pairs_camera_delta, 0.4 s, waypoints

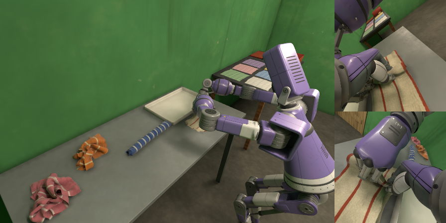R 229 10 1468, -4 82 56, -60 43 -67, 0, tips 15 36 125, 22 49 125, 4 50 126, -13 47 122. L 297 41 1425, -4 83 56, -60 42 -68, 0, tips 15 -37 125, 22 -50 126, 5 -50 126, -13 -49 122. Base. Camera 1702, 5 -83 -56

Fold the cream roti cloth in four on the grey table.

R: position x=+21 y=-43 z=-3 rotation rx=-0.9 ry=-0.7 rz=+0.1 thumb thumb_x=+4 thumb_y=+35 thumb_z=-17 index index_x=-3 index_y=-20 index_z=-10 middle middle_x=+0 middle_y=-10 middle_z=-5 ring ring_x=+0 ring_y=+1 ring_z=+0 | L: position x=+21 y=-42 z=-5 rotation rx=+0.2 ry=-0.9 rz=-0.8 thumb thumb_x=+5 thumb_y=-35 thumb_z=-17 index index_x=-3 index_y=+19 index_z=-9 middle middle_x=+0 middle_y=+10 middle_z=-6 ring ring_x=+0 ring_y=+1 ring_z=-1 | base forward=+0 left=+0 turn_left=+0.0
